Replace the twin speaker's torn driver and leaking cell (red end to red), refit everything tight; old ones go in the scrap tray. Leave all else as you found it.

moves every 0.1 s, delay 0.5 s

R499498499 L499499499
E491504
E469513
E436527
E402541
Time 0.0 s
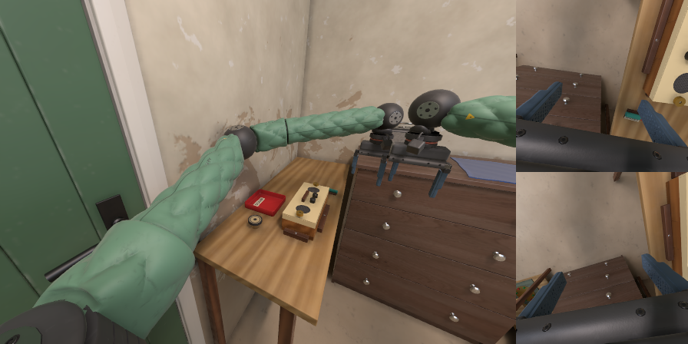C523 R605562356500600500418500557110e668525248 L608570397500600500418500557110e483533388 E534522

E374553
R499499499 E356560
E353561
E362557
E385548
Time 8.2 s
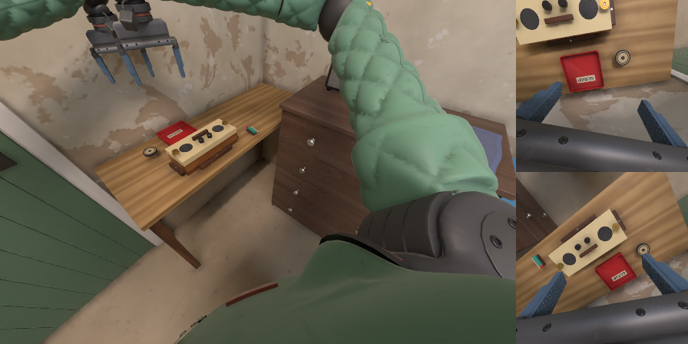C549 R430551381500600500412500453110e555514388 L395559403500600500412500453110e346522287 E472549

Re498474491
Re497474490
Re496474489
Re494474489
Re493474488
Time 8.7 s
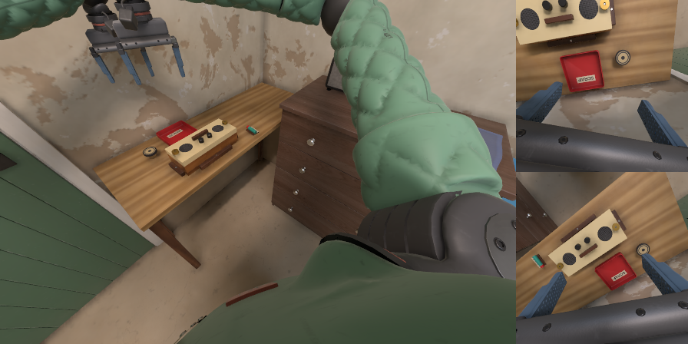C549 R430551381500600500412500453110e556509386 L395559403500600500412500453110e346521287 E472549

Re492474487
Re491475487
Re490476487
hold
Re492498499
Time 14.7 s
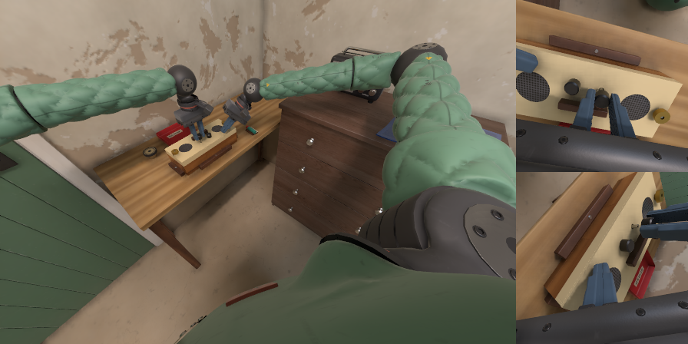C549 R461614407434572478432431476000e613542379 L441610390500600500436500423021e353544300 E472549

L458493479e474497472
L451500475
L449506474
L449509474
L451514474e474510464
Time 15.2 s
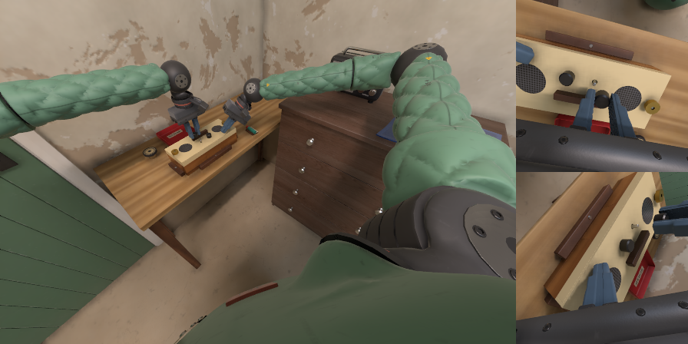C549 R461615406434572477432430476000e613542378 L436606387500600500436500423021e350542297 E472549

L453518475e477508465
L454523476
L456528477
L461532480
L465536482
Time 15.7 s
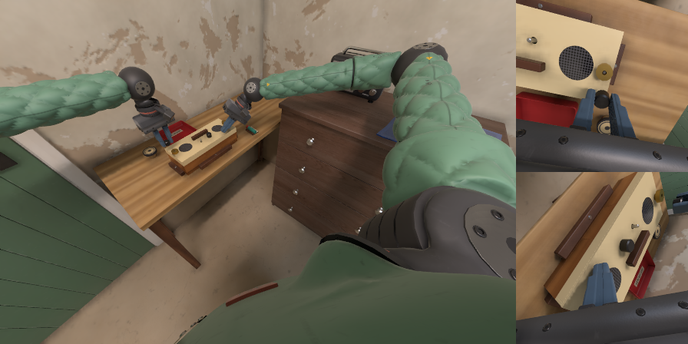C549 R461614407434572477432431476000e613542379 L411608375500600500436500423021e334542279 E472549

L477533488e494514487
L488527493
L496520497
L499513499500500500513
L500505500
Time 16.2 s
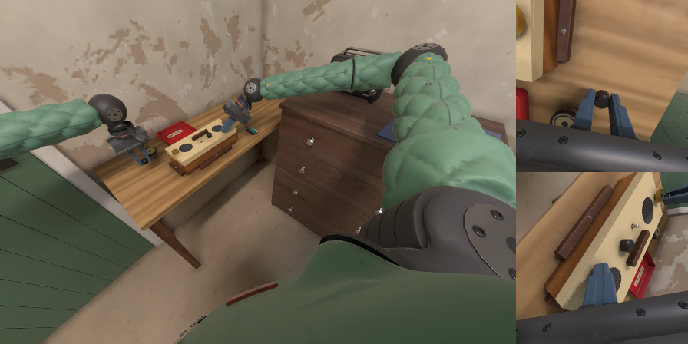C549 R462614407434572478432431476000e613542379 L389623364500600500436500423021e323549260 E472549

hold
hold
L500499499
hold
hold
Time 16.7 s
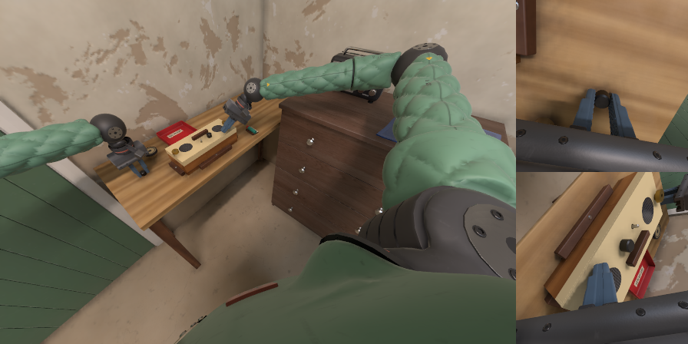C549 R462614407434572478432431476000e613542379 L384634362500600500436500423021e321554255 E472549

L500491500
L501481500
L507468504
Re490503505 L515460508e507484515
L526460515e513482527
L536466520
L542474523
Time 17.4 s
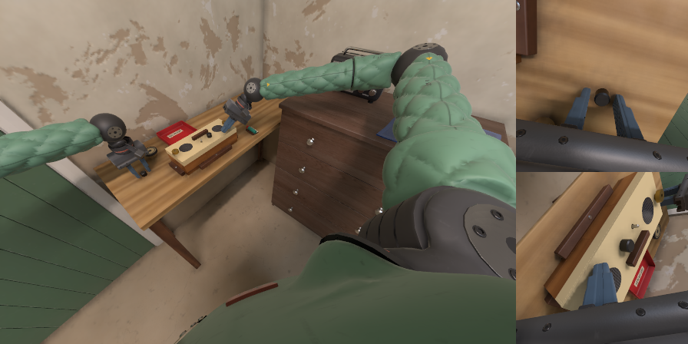C549 R462614407434572478432431476000e613542379 L384632362500600500436500423034e321554255 E472549

L545478525
L546484525e528494545
L546487526e529494543
L547489526e532497544
L547493526e535500544
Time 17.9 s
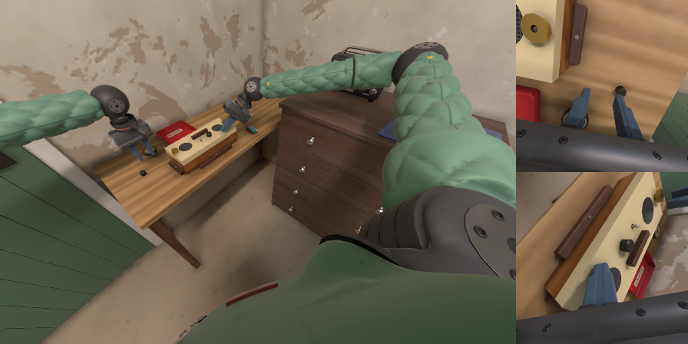C549 R461613407434572478432431476000e613541379 L396614369500600500436500423034e325546263 E472549

L547492527
L546495526
L546495526
L543497524e538500535
L532499518e530500526
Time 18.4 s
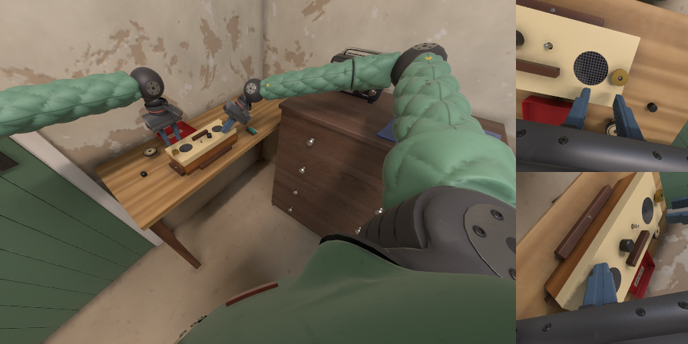C549 R461615407434572477432430476000e613542379 L421608383500600499436499423034e338544284 E472549

L521499511e521504518
L510500505
L503499501
hold
hold
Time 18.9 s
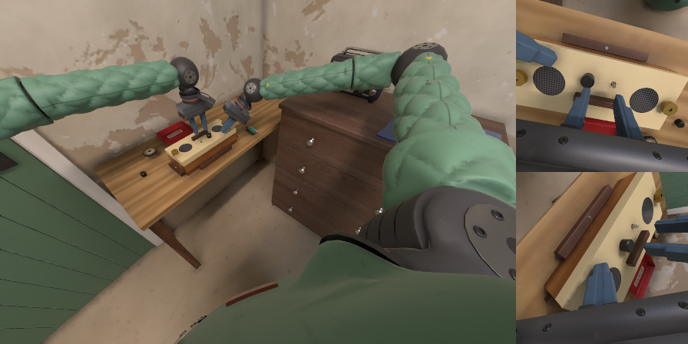C549 R461614407434572477432430476000e613541379 L444606396500600499436499423034e356542303 E472549

L499507499
L499515499
L499520499
L500517500
L500511499
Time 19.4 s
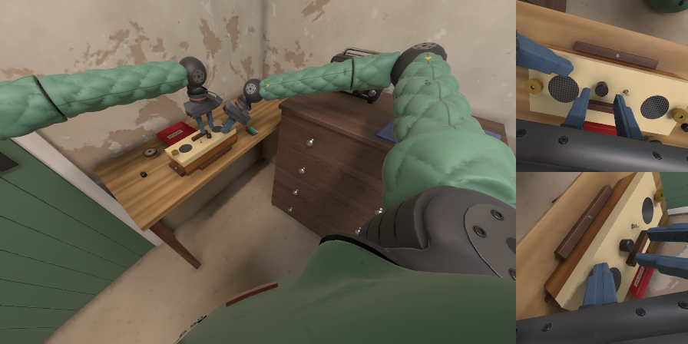C549 R461615406434572477432431476000e612542379 L448607398500600500436500423034e361543307 E472549

hold
hold
L499498499500500500466
hold
L500499499
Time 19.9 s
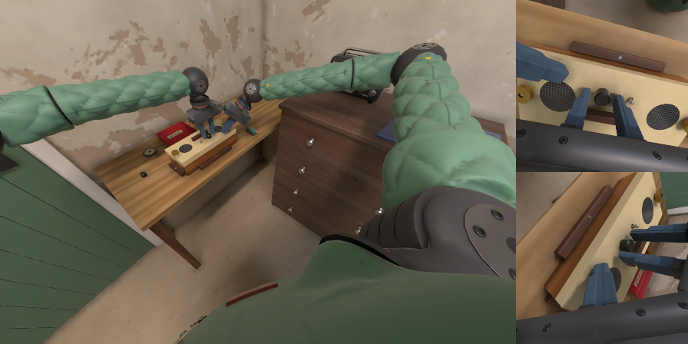C549 R461615406434572477432430476000e612542379 L448615398500600500436500423034e361547307 E472549

hold
L500498499
L499494499
L499490499
L500487499
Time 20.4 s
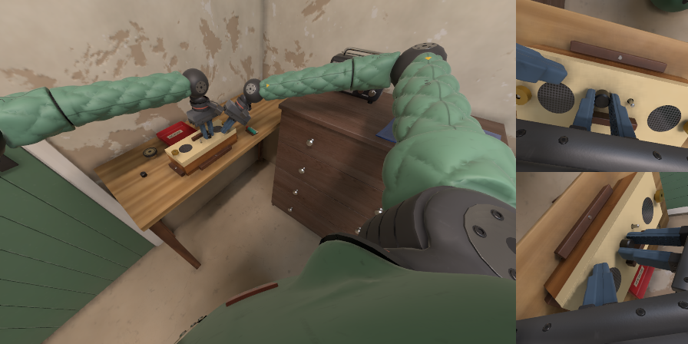C549 R461615406434572477432431476000e612542379 L448615398500600500436500423021e361548307 E472549

L500483499e505490503
Le504492503
hold
hold
L499501499
hold
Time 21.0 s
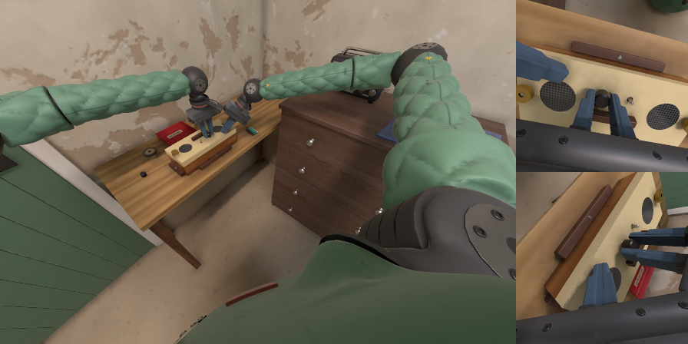C549 R461615406434572477432430476000e613541378 L448612398500600500436500423021e361547307 E472549

hold
L499494501
L497489506
L493488516
L489490527
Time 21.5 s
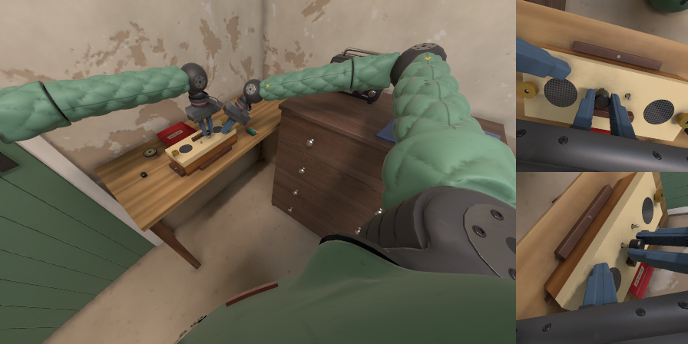C549 R461615406434572478432431476000e612542379 L448611398500600500436500423021e361545307 E472549

L485497538
L482503546e526506518
L480511548501500501500
L481516547
L483525543
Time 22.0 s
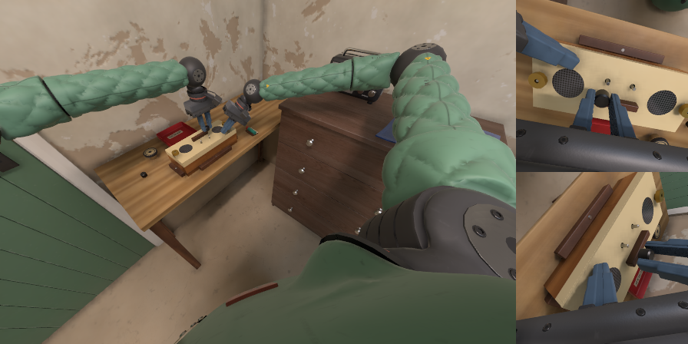C549 R461615407434572478432431476000e612542379 L446607403500600499436500423021e362544308 E472549

L485532537
L487539530e532527517
L490540522e529525514
L494536512e523524511
L497527504e516520507
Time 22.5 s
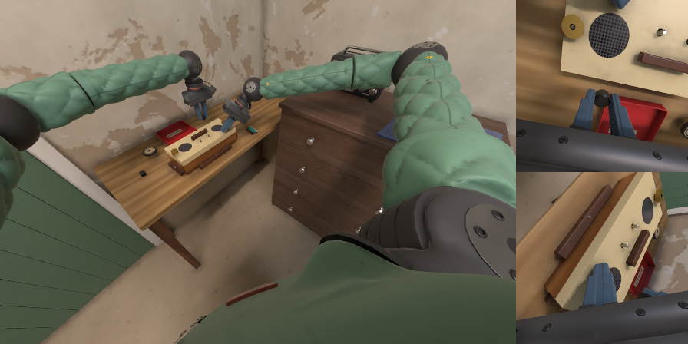C549 R461614406434572477432430476000e613541378 L437610427500600499436499423021e374545316 E472549

L499518500
L500511499500500500513
L500506498
hold
L499499499
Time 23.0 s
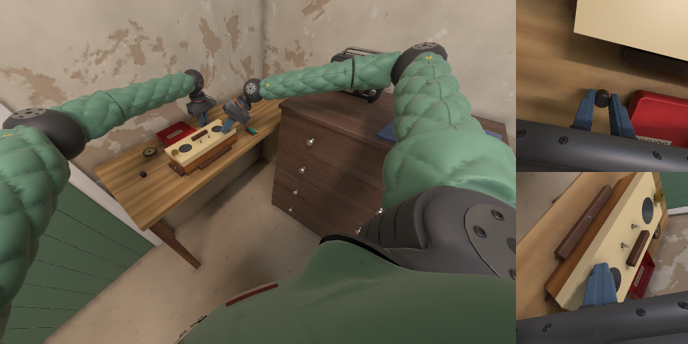C549 R461614406434572477432430476000e612541378 L432630439499600499436499423021e385557322 E472549

hold
hold
hold
hold
hold
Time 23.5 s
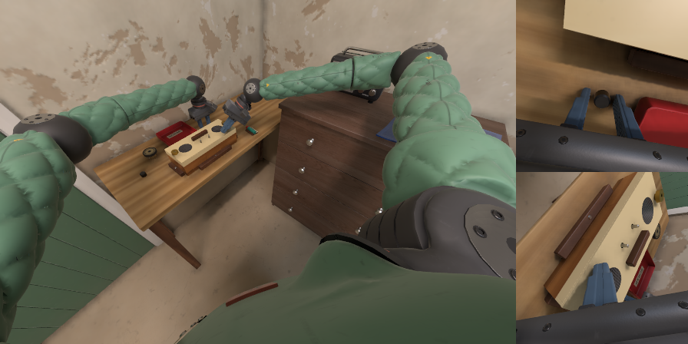C549 R461614406434572477432430476000e612541378 L432635440499600500436499423034e386561322 E472549

L499499498
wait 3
L499491499
L499481498500501500500
L499469494501509500500
L499463488500519500500e493485497
L497464482500531500500e487483494
L496472478500540500500e484487492
L495479476500544499500e482493490
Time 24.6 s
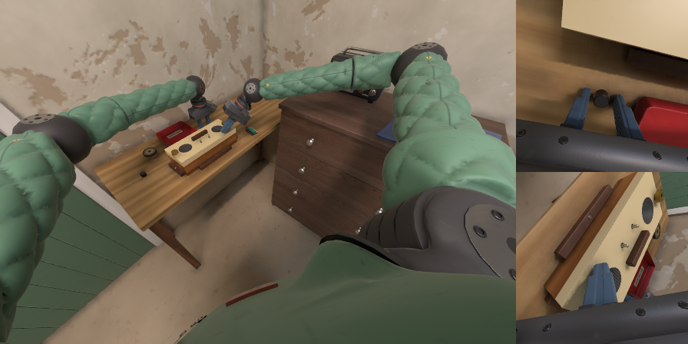C549 R461614406434572477432430476000e612541378 L432634439499600499436499423034e386560322 E472549

L495484475499546499500e484497491
L495487475499546500500e485498491
Re492502504 L496488474499547500500e484499489
L495489473500547500500e484500490
Re493508504 L495491473500548500500e484501488
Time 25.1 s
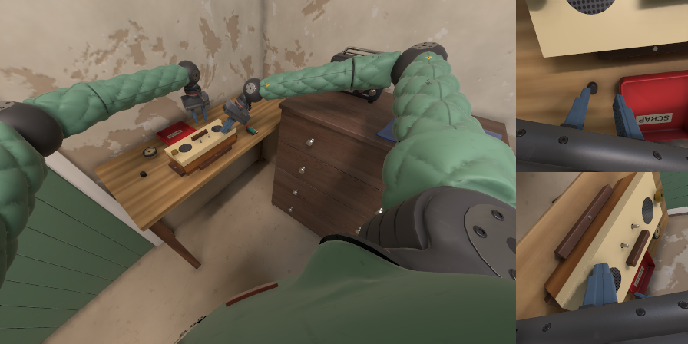C549 R461614406434572478432431476000e612541378 L431618433499600501411499455034e377551318 E472549

L495491474499547500500e485499488
R500508498 L495495473499548500500e486501489
R499497498 L495493475500547500500e487501490
R499485499500503498535 L496495474500547500500e486503488
R499477502501513497500 L496494475499544500500e487503488
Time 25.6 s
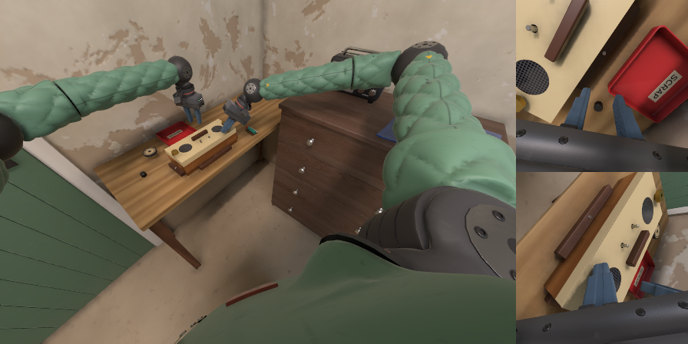C549 R461615406434572478432430476000e612541378 L428612420500600500407499538034e365548310 E472549

R500477504502524496500 L496494475499541500500e490503491
R500483504501528495500 L497495478500535500500e493503494
R499491505500527496500 L496497482500529500500
R499495507500526496500 L497499486500525500500
R500498506499526496500e485484503 L497500488499524500500
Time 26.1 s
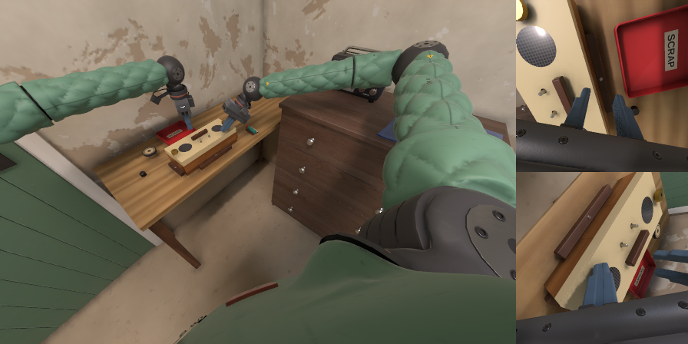C549 R461612406435573478431431478000e613540377 L426609406499600500468499595034e355545301 E472549

R501497506499528495500e489504506 L497499487499525500500
R502498505498530495500e492521509 L498498484500527500500
R502496506498532496500e488530512 L498497483500528500500
R502497505498534496500e482529514 L497497482500530500500
R503498507496540495500e472512515 L495497480500536500500
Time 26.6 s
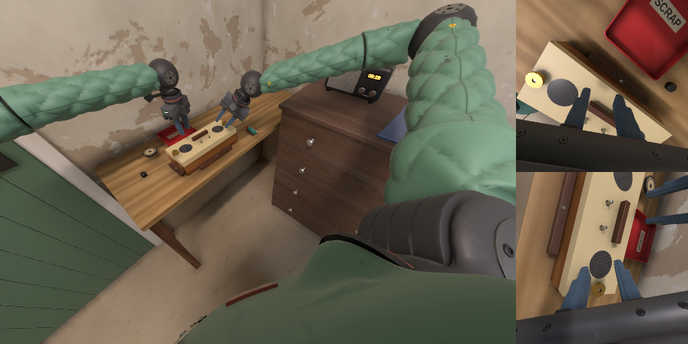C549 R461606409437577508423437510035e612522376 L425608397499600500528500596034e349546296 E472549

R503498506495545495500e459498516 L495499477500541499500e489503490
R504497506494550496500e451493517 L494499474500545499500e490503487
R504498504493552497500e451493516 L495498474500546500500e491503487
R505499503492553499500e451496514 L496499474500546500500e492505487
R505500502492553500500e455499512 L497500476499543500500e493506488
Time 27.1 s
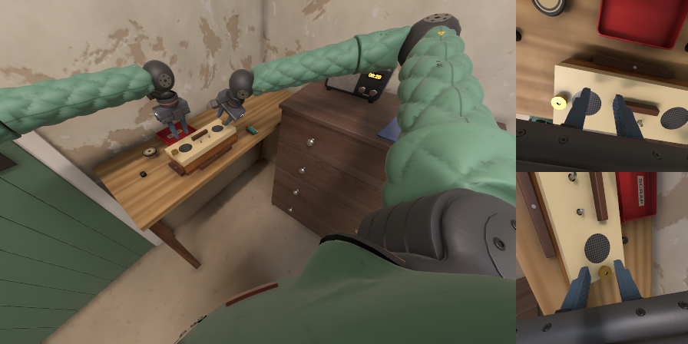C549 R462605413456583535436444552035e608529378 L423607389499600500571501571034e344546290 E472549

R504499501492553501500e460503510 L497499481499534500500e494505492
R503499500492553503500e466505508 L498499487500523500500
R501500500493553504500e470502506 L499499492500512500500
R500499500494553505500 L500498496500504500500
R499499499496552506500e484507504
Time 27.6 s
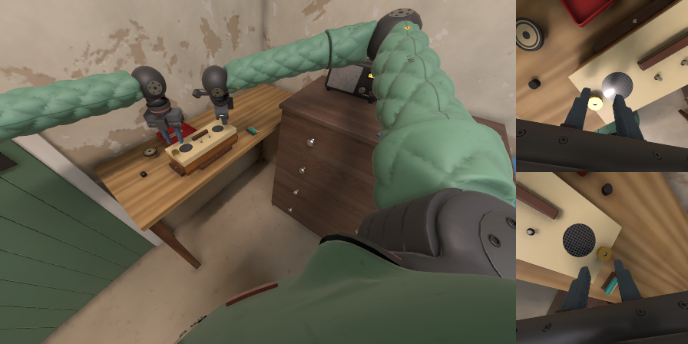C549 R465605416499589545500455589035e589526386 L421607377500600500600500499034e338545282 E472549

R498500499497552507500 L500499499
R497500500499552508500
R497501501500553508500
R496500502501552508500e503509501
R495500503503552507500e504505500
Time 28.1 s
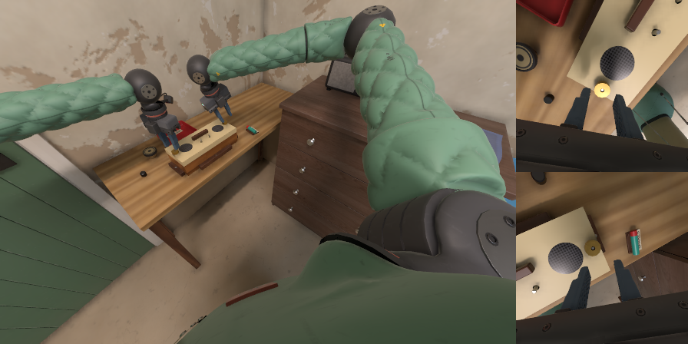C549 R466605417525595518577469555035e575526388 L421607371500600500593500463034e335545278 E472549

R496500504504552506500e504505500
R496501504505551506500
R496500505507551505500
R497500505507547503500
R498500503505538502500
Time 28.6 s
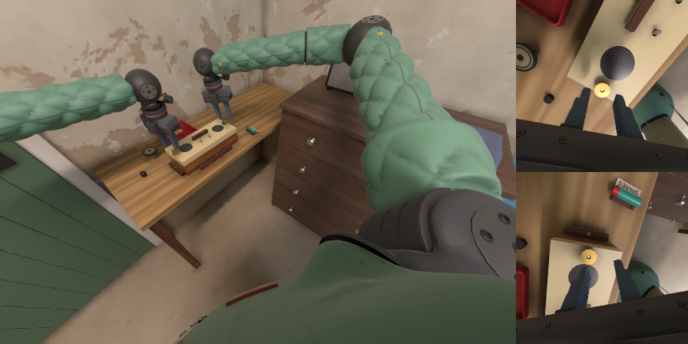C549 R465606418516599494593483468035e577530389 L420607371500600500593500463034e335545278 E472549

R498500502504526501500e495499501
R499499500502513501500
hold
R500498499
hold
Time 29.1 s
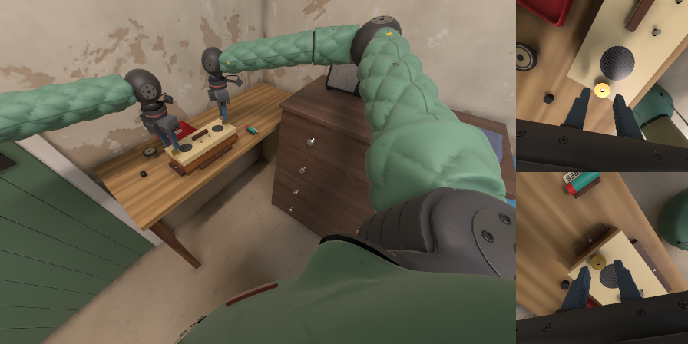C549 R463607421501600497533497406035e582530388 L420607371500600500593500463034e335545278 E472549

R500499499500500499500 L500500499
R500506498 L500507499
R499514498 L499514499
R500517499 L499517499
R500514500500500500465 L499515499500500500466
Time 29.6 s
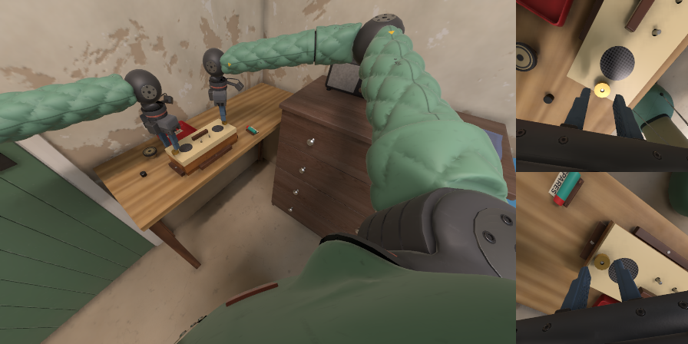C549 R462607422499600500509500400035e583529387 L420607371500600500593500463034e335546278 E472549

R500508499 L500508498
L500502498
hold
R500498498
hold
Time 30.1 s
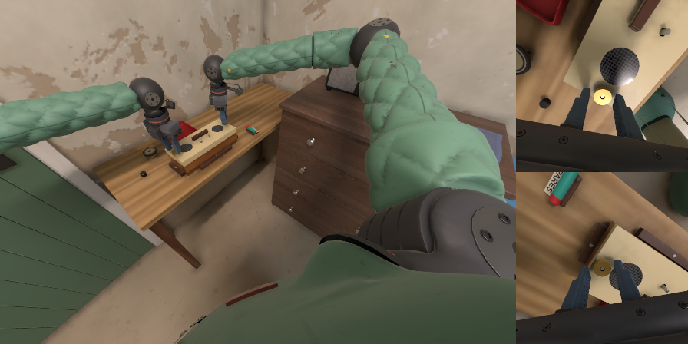C549 R462613422500600500509500400035e582531388 L420613372500600500593500463034e335549279 E472549

R500498498501496500500 L500499498500497500500
R500498498501478500500 L500499498500478500500
R500498498500457500500e494506502 L500499499501458500500e501503503
R500498498500446500500 L500499499501448500500
R500498498500443500500 L499499499500445500500
R500498498500444500500e494506502 L499499499500445500500e501504503
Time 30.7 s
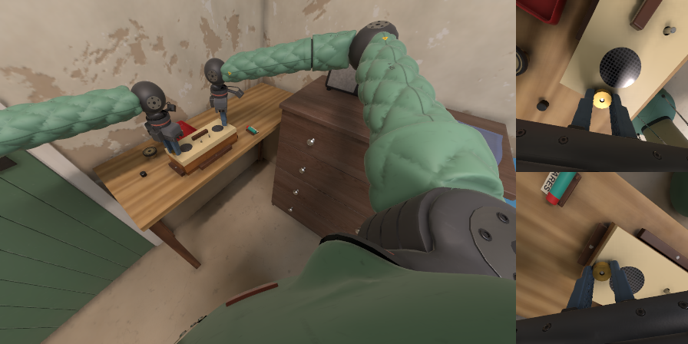C549 R462615422500600500510500400025e582532388 L420615371500600500593500464023e335550278 E472549

R500498498500444500500 L499499499500445500500
R500498498500444500500 L499499499500445500500
R500498499500444500500 L499499499500445500500e502504503
R500498499500444500500 L499499498500445500500
R500498499500443500500 L499499498500444500500
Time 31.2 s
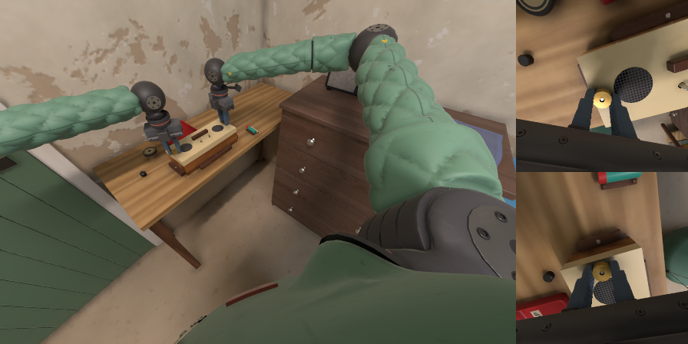C549 R462615422500600500579500438025e582534388 L420615371500600500591500541023e335550278 E472549

R500498499500444500500e493506502 L499499498500446500500e502504503
R500498499500444500500 L499499498500445501500
R500498499500444500500 L499499498500445501500
R500498499500443500500e494507502 L499499497500444500500e503504502
R500498499500444500500 L499499497500445500500
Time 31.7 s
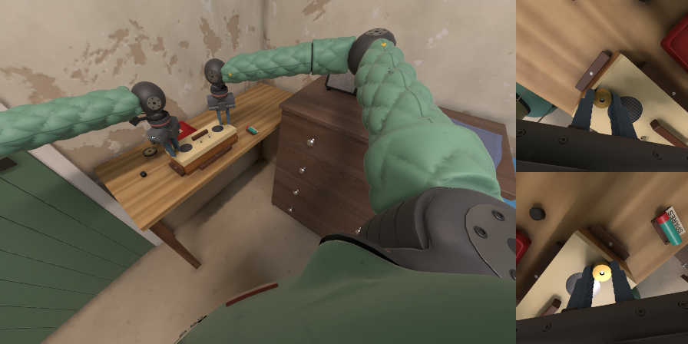C549 R462615422500600500594500535025e583536388 L420615372500600500514500599023e335551278 E472549

R500498499500444500500 L499499497500444500500
R500498499500444500500e493506502 L499499497500445500500e503505502
R500498499500444500500 L499499497500445500500
R500498499500444500500 L499499497500445500500e503503504
R500498500500443500500 L500499497500444500500
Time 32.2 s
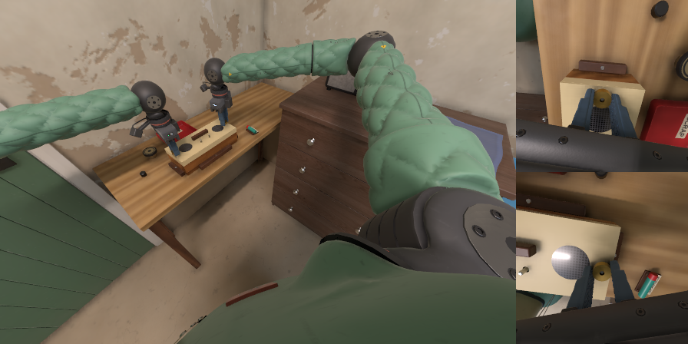C549 R462615422500600500520500598025e583537388 L420615372500600500425500566023e335551278 E472549

R500498500500444500500e493505502 L500499497500445500500
R500498500500444500500 L500499497500445500500
R500498500500445500500 L500499498500446500500e502503503
R500498500500445500500 L500499498500445500500
R500498500500443500500e493504502 L500499498500444500500
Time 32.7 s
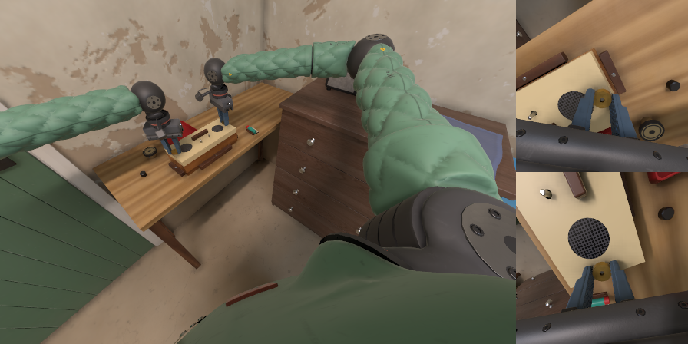C549 R462614422500600500428500569025e583539389 L420614372500600500404500473023e335551278 E472549

R500498500500444500500 L500499498500445500500
R500498499501444500500 L500499498500446500500
R500498499501453500500 L500499498500454500500e503505504
R500498499500467500510e492503502 L500499499500467500510
R500498499500482500508 L500499499500482500500
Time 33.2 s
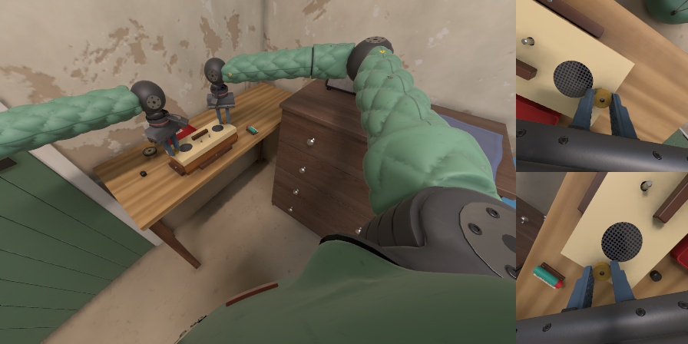C549 R462614422500600500403500475025e584540389 L420614372499600500471500404023e335552279 E472549

R500498499500493500500
L500499499500499500500
hold
hold
hold
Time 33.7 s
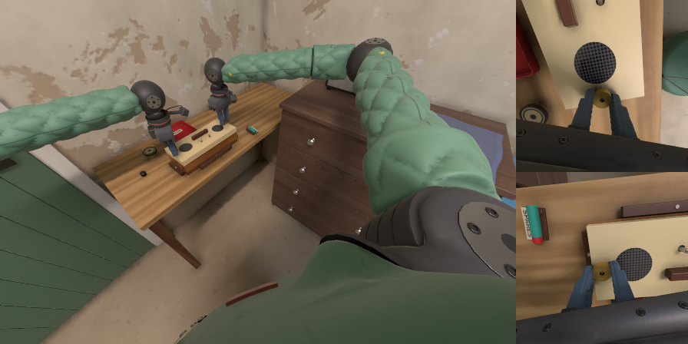C549 R462615422500600500450500413029e584541389 L420615371499600500547500412025e335553279 E472549

hold
R499498499500522500500 L500498498500522500500
R499498499500545500500 L500498498500545500500
R500498499501556500500e492500502 L500499499500556500500e502502504
R500498498501557500500 L499499499500557500500
R500498498500556500500 L499498499500556500500
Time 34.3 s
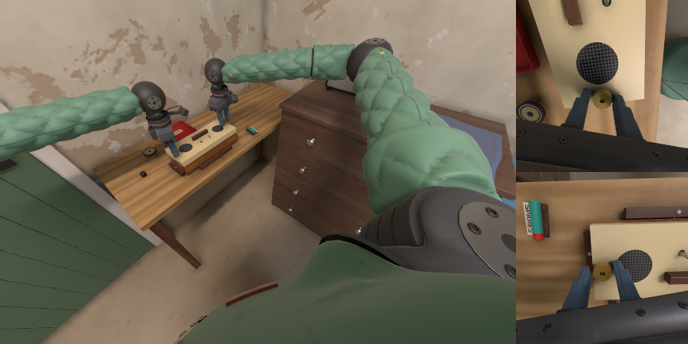C549 R462615422500600500453500412033e584541389 L420615372499600500549500413033e335553279 E472549

R500499499500556500500e492502502 L500498498500556500500e502502503
R500499499500556500500 L500499499500556500500
R499498499500556500500e492500502 L500498499500556500500e501502503
R500499498500556500500 L500499499499556500500
R499498498500556500500 L500498499500556500500e502500503
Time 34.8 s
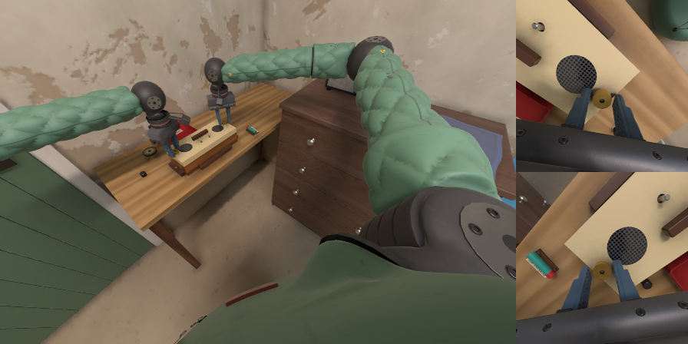C549 R462614422500600500404500474033e584540389 L420615371499600500470500405033e335552279 E472549

R500498498500556500500e491500502 L500499498500556500500
R500498499500555500500 L499498498500555500500
R500497499501555500500 L500499498500555500500
R500499499500556500500e492501502 L500499499500556500500e503503504
R499498499500556500500 L500498499500556500500
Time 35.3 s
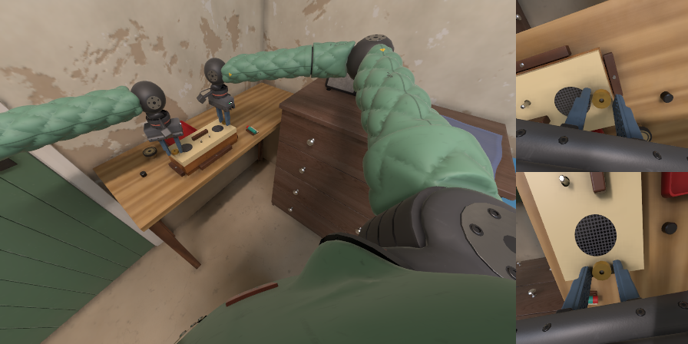C549 R462615422500600500427500568033e583539389 L420615372499600500403499475033e335552278 E472549

R499498499500556500500 L500498499500556500500
R500499498500557500500e491500502 L500499498500557500500e502502505
R500498498500556500500 L499498499500556500500
R500497498501556500500 L499498499500556500500
R500498499500555499500 L500499498500555500500e502501504
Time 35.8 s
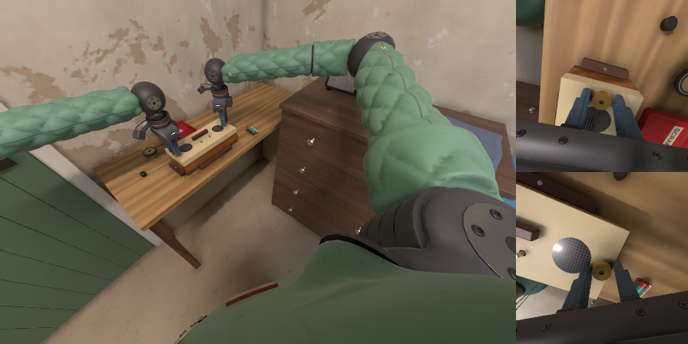C549 R462615422500600500518500598033e583538389 L420615371500600500427500568033e335552278 E472549

R499499499500555500500 L500499499500555500500
R499498499500556500500e490498502 L500498499500556500500
R500498498500557500500 L500499499500557500500
R500497499500557500500 L500498499500557500500e502502503
R500499498500556500500 L499499498500556500500
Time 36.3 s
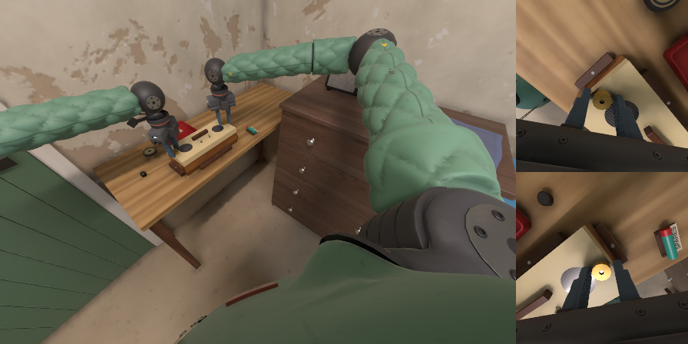C549 R462614422500600500593500537033e583536388 L420615371500600500519500598033e335551278 E472549

R500499499500556500500e491500502 L500499499500556500500e502502503
R500499499500546499500 L500499499500546500500
R500498499500534499467 L500498499500534500467
R499498498500520500500 L499499498501520500500
hold
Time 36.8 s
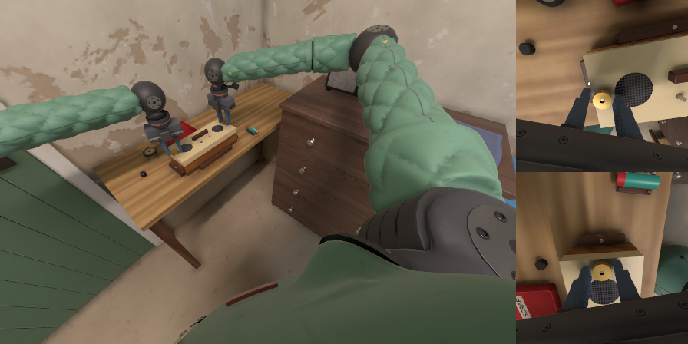C549 R462615422500600500580500440033e583534388 L420615372500600500594500535033e335550279 E472549

hold
R500498499
R500498499500486500500 L500498499500486500500
R500498499500465500500e493505502 L500498499500464499500e503502504
R500498499500450500500 L500498499500449499500
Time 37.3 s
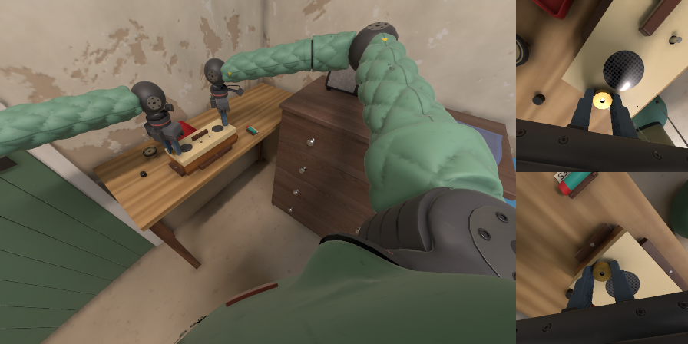C549 R462615422500600500529500404025e582533388 L420615371499600500596501473023e335550278 E472549

R500498499500444500500 L499498498500444500500
R500498498500445500500e495507502 L499498498500445500500e502504503
R500498498500444500500 L499498498500444500500
R500498498500444500500 L499498498500444500500e502503503
R500498499500444500500 L499498499500445500500
